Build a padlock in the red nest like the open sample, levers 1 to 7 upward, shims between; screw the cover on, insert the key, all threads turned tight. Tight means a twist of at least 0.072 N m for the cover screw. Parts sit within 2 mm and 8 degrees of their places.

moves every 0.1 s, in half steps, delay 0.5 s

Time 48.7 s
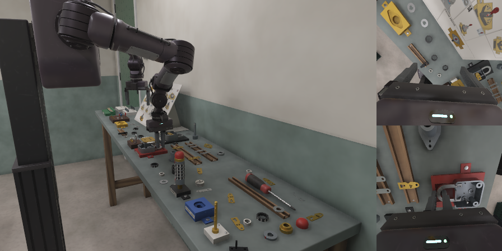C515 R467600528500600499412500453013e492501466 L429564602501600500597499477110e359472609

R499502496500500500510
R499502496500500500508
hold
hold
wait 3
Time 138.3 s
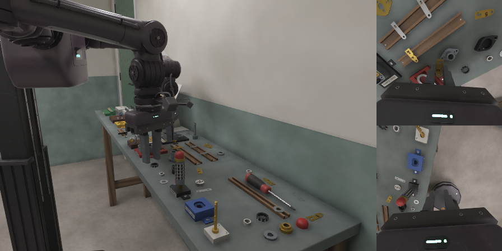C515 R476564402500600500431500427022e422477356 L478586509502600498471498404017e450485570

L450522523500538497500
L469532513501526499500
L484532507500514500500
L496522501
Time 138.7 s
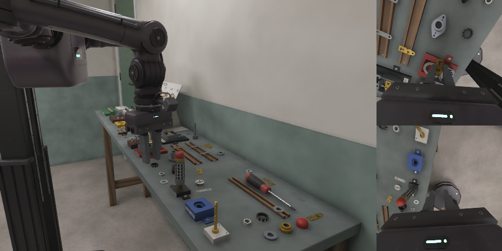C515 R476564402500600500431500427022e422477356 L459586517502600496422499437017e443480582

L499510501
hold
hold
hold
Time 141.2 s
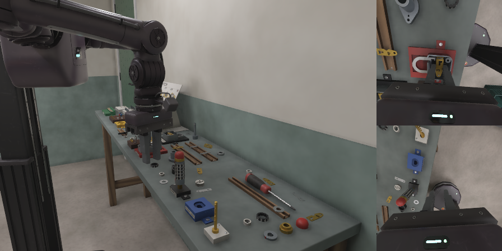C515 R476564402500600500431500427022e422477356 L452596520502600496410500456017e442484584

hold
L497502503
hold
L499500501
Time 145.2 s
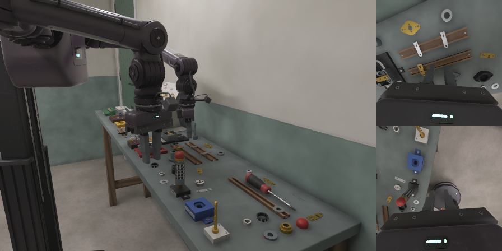C515 R476564402500600500431500427022e422477356 L504584514505600503517502401023e454486560

L499520501
L497508503
hold
hold
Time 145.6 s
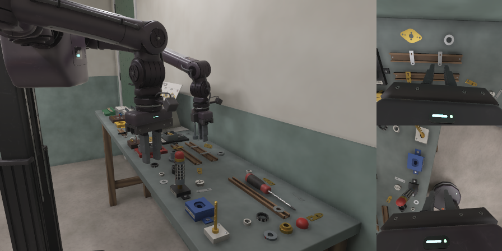C515 R476564402500600500431500427022e421477356 L516589513507600504543501410023e455492549

hold
hold
hold
L496496504
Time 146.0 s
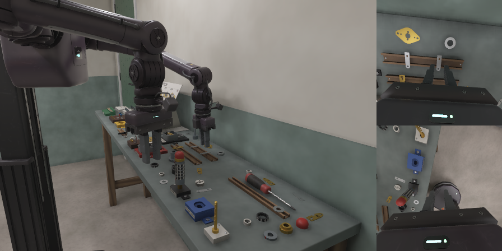C515 R476564402500600500431500427022e421477356 L517593513507600504545500411023e455494548

hold
hold
hold
hold
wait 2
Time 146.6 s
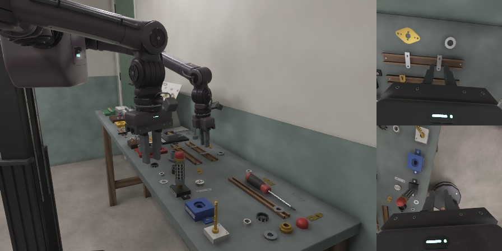C515 R476564402500600500431500427022e422477356 L517593513508600504545500411023e455494549

L497514503
L498530504
L500534503
L500532503
L499522501
L496512501
hold
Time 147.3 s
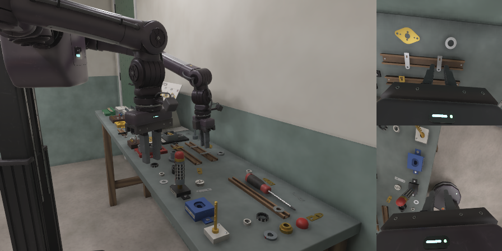C515 R476564402500600500431500427022e422477356 L517596513508600504545500411023e455496547

L496502504
hold
hold
L497502503500500500486
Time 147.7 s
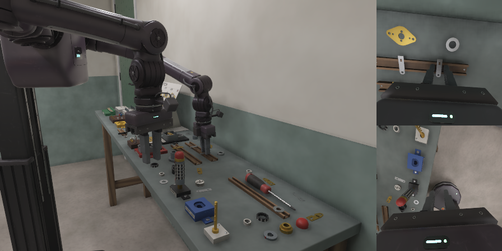C515 R476564402500600500431500427022e422477356 L517602513508600504545500411023e454499544

hold
hold
hold
hold
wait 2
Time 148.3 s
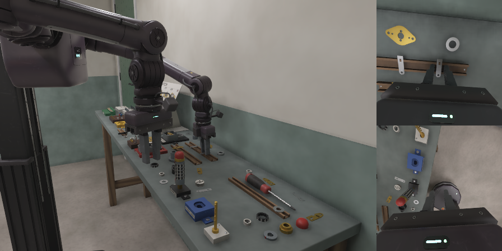C515 R476564402500600500431500427022e422477356 L517602513508600504545500411023e454499543

L496502504500500500496
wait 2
L496482504
L493462504500502500500
L482446504500506500500
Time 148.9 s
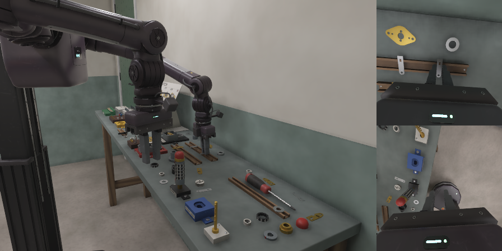C515 R476564402500600500431500427022e422477356 L518602513508600504545500411012e454499543

L464444506499512501500
L439458508499526501500e491464569
L418478509499542501500e485470572
L409492512499556501500
L409498509497564503500
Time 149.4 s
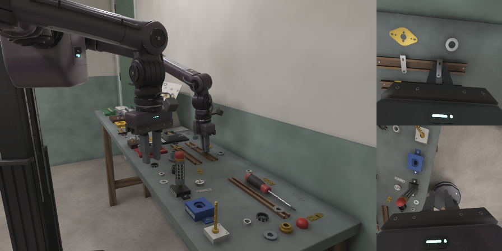C515 R476564402500600500431500427022e422477356 L517597513508600504544500410012e455495549

L411502508499568501500
L415500509497568500500
L413500510497568500500
L413498510497570497500
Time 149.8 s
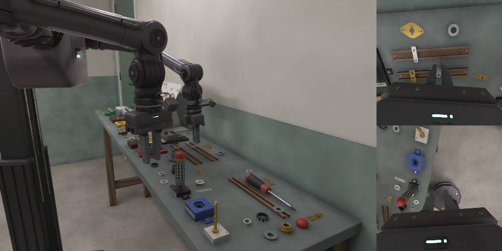C515 R476564402500600500431500427022e421477356 L505589515508600502526500403012e453489562

L412498509497568497500
L412500509497566497500e476480536
L415500509497558494500
L421502509497550494500
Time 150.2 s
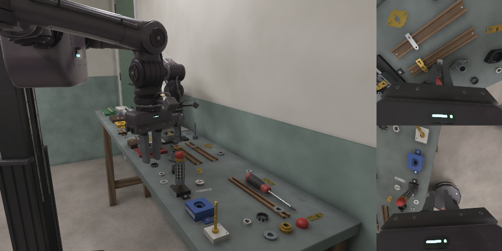C515 R476564402500600500431500427022e422477356 L484589517507600496469498405012e445484578

L433512508497538497500
L450520506499526499500
L472520505500514500500
L491518503500506500500
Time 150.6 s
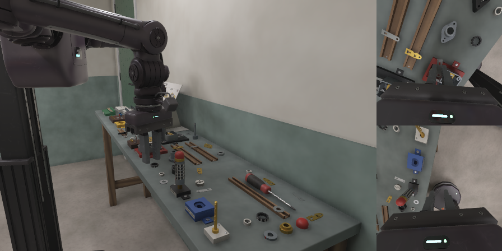C515 R476564402500600500431500427022e422477356 L467589519507599491430498429012e441481585

L499512501
hold
hold
hold
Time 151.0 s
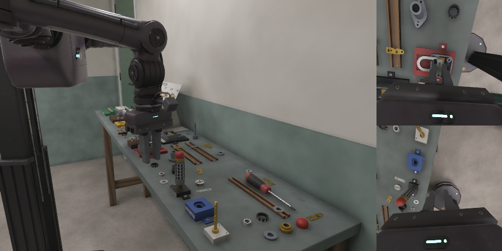C515 R476564402500600500431500427022e422477356 L452592520506599487412500453012e436482590

hold
hold
hold
hold
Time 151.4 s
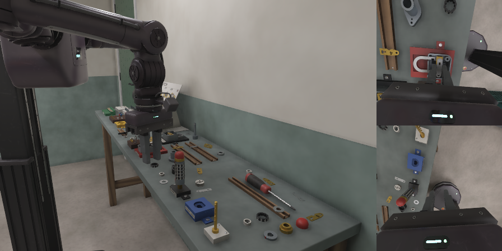C515 R476564402500600500431500427022e422477356 L452594520506599487410500455012e436483590

hold
hold
L499500501
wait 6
L499504501501500499500
L497508500
L497508500
L500506500
hold
hold
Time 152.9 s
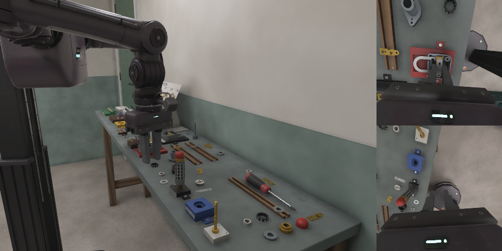C515 R476564402500600500431500427022e422477356 L452594520506599487411500455012e436483590

hold
L499502501501500501500
L499506501504500502500
L499508501506500503500
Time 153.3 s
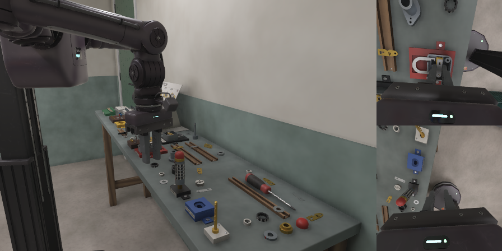C515 R476564402500600500431500427022e422477356 L452596520506599488411500455012e437484589

L497508500506500503500
hold
L497502503503500500500
L499502501
hold
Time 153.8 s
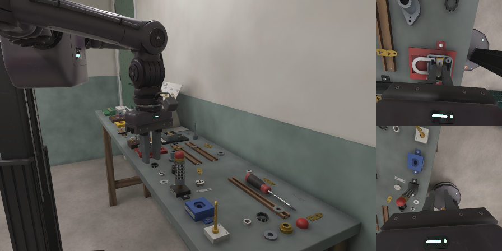C515 R476564402500600500431500427022e422477356 L452598520505599491411500455012e439485587

hold
hold
L499498501499500499510
L499498501499500499506
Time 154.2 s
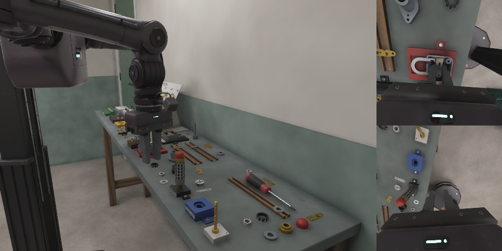C515 R476564402500600500431500427022e422477356 L452598520504600493411501455012e440486585

hold
hold
hold
hold
hold
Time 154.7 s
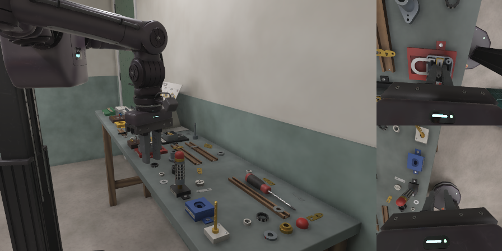C515 R476564402500600500431500427022e422477356 L452598520504600493411501455012e440486585

hold
L497482503
L497464503500500500508
L507454504501496501500
L517454506500488503500
L532464511500468503500
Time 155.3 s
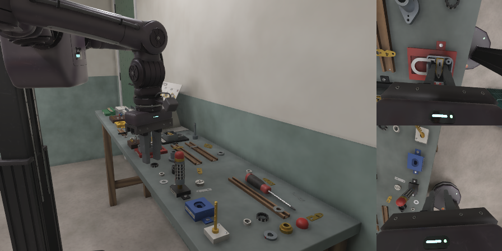C515 R476564402500600500431500427022e422477356 L452598520505600493411501455018e440486586

L543476517501448504500e503488500
L552488520500434506500e504494496
L555494517500426506500
L553498518503420506500
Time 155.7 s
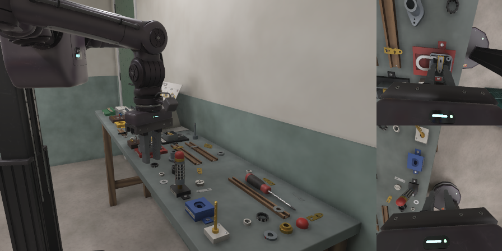C515 R476564402500600500431500427022e422477356 L454589521504600493413500452018e439481587

L552500517501418504500
L550500518501418504500
L552500520503420503500
L550504518503428503500
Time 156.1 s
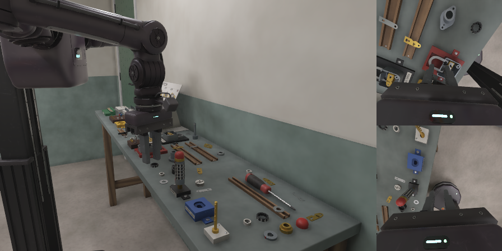C515 R476564402500600500431500427022e422478356 L465586524503600495445497417026e439480587

L546508517503438503500
L534516512503452500500
L522524509501466499500
L510524504500482500500
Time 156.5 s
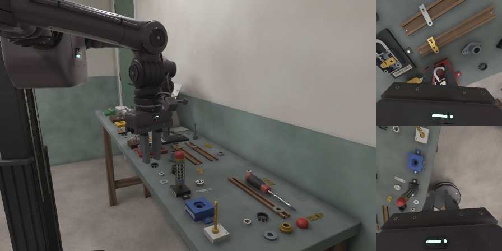C515 R476564402500600500431500427022e421478356 L478586528501600498505498400026e441483585

L501518501500494500500e507504487
hold
hold
hold
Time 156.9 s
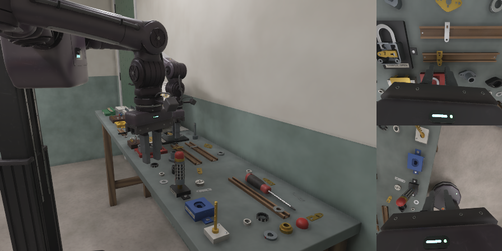C515 R476564402500600500431500427022e421478356 L486590530500600500542500409026e443487581

hold
L497516503
L500530503
L499536501
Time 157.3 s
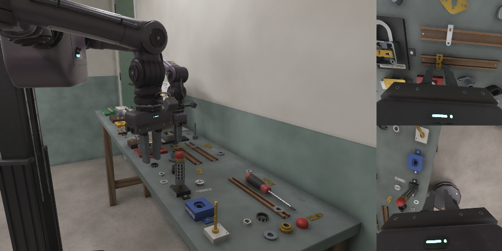C515 R476564402500600500431500427022e421477356 L486592530500600500544500410026e444488580

L499532501
L497524503
L499512501
hold
hold
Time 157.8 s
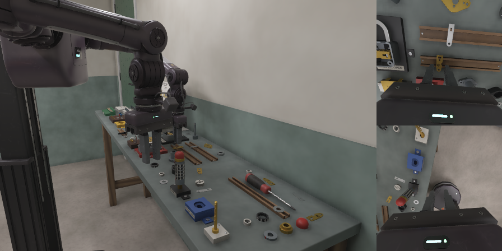C515 R476564402500600500431500427022e421477356 L487597530500600500544500410026e444491579

hold
L497502503500500500487
hold
hold
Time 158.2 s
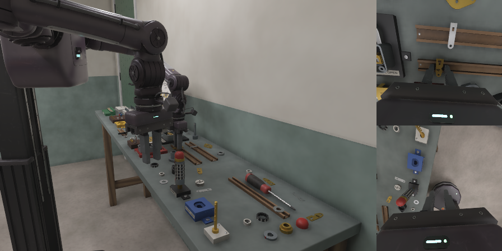C515 R476564402500600500431500427022e421477356 L487601531500600500544500410026e444493578

hold
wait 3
L497502503500500500495
hold
hold
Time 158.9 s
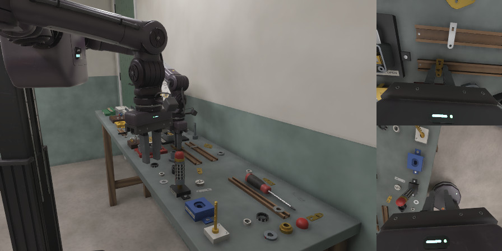C515 R476564402500600500431500427022e422477356 L487601530500600500544500410018e445493578

L496484501
L496464501
L492452500499506499500
L482452495499516499500
L465462489500534500500
L452472485500552500500
L444486482499566499500
L441496479499576499500e498484504
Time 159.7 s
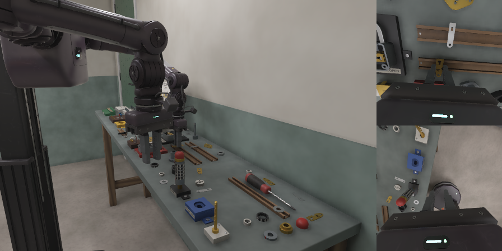C515 R476564402500600500431500427022e422477356 L486597530500600500544500410018e444489580

L443498480497580497500e500484500
L443498480497580497500e500484500
L443500480497580497500
L442500483499578496500
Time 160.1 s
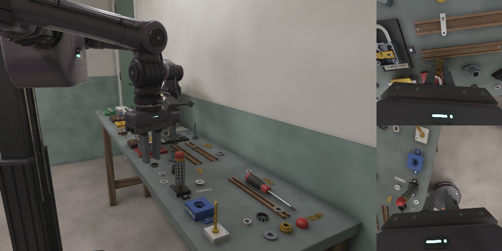C515 R476564402500600500431500427022e421477356 L480590528501600500520499402018e442486583

L444500487500570497500
L449502493500558497500
L459510498499544499500
L470520503499532499500
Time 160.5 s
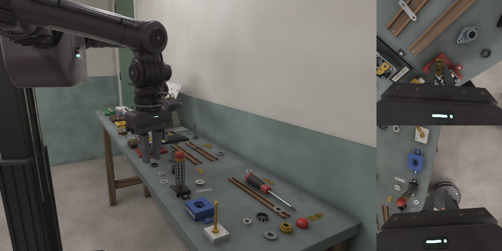C515 R476564402500600500431500427022e422477356 L467589523502600498461498408018e442482584

L484520504500520500500
L493516501500508500500
L499508501
L499502501
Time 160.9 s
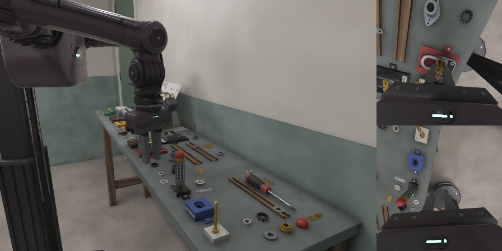C515 R476564402500600500431500427022e422477356 L454590520503600496417500444018e441480585

hold
hold
hold
hold
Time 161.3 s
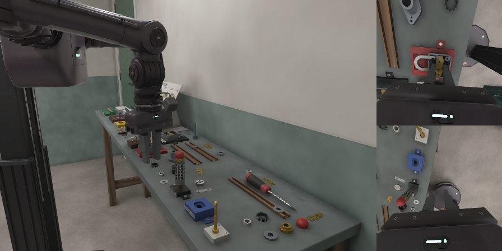C515 R476564402500600500431500427022e422477356 L452593520502600495411500455018e441482584

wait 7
L499506501501502499500
L499512501503504500500
L497510500
L499506501
hold
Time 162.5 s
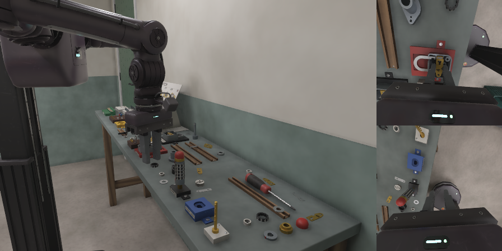C515 R476564402500600500431500427022e422477356 L452594520502600495411500455018e441482584

hold
hold
L497502500501500501500
L497506500504500502500
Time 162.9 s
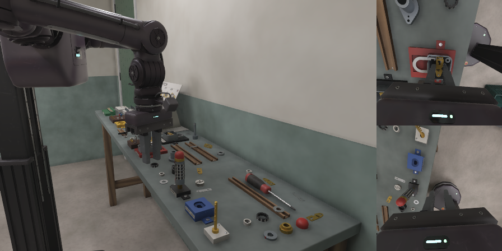C515 R476564402500600500431500427022e422477356 L452596520502600497410500456018e442484583

L499508501504500502500
L499508501504500502500
L499506501504500502500
L499504501
hold
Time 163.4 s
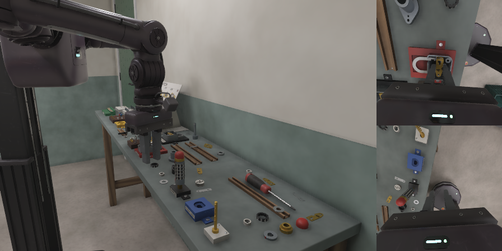C515 R476564402500600500431500427022e422477356 L452597520501600498410500456018e443484581

hold
hold
L496500501500500500510
L496500501500500500505
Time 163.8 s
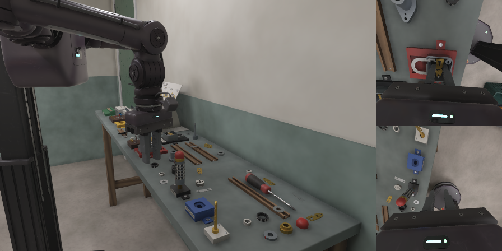C515 R476564402500600500431500427022e422477356 L452598520500600501410501456018e445485579

hold
L499500501
hold
hold
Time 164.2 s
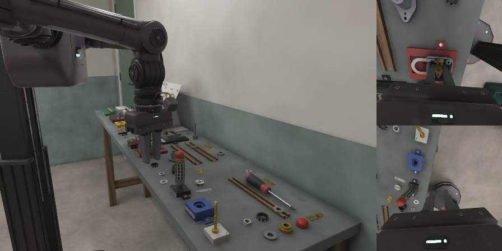C515 R476564402500600500431500427022e422477356 L452598520500600501410501456018e445485579

hold
hold
hold
hold
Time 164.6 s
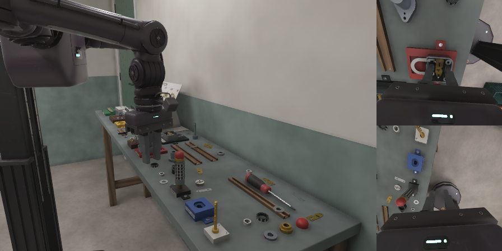C515 R476564402500600500431500427022e422477356 L452599520500600501410501456023e445485579

L497480503
L500462503500498500500e500472506
L507454504500494500500
L518454508500486500500
L532464511500464497500
L546476514502442496500
L552488517500426494500
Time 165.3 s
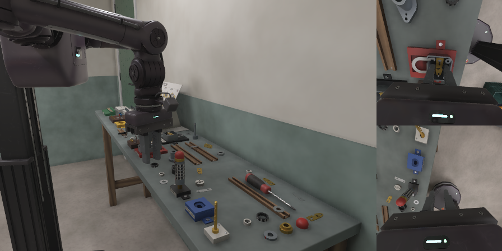C515 R476564402500600500431500427022e422477356 L452596520500600501410501456023e445484579

L553496516500418494500
L551500515499416493500
L551500515499414493500e501512499
L551498515496414493500e502512496
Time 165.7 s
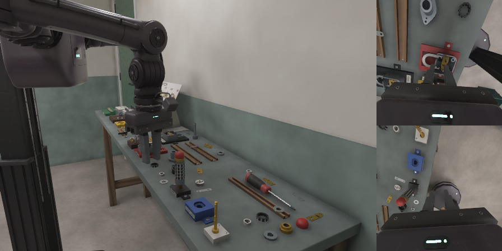C515 R476564402500600500431500427022e422477356 L459587522501600502425502434023e443479582

L552498514496418493500e503514494
L550500518497426494500e504512493
L552498517497438494500
L560498517497460494500
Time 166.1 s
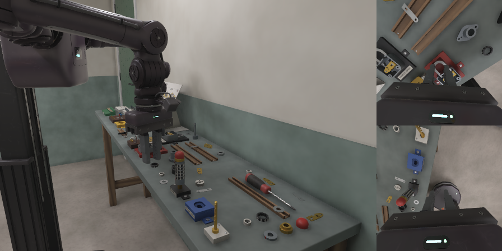C515 R476564402500600500431500427022e422477356 L471586525504600503481504402023e443482583

L569500520499480496500
L577500523
L577504520
L560516517
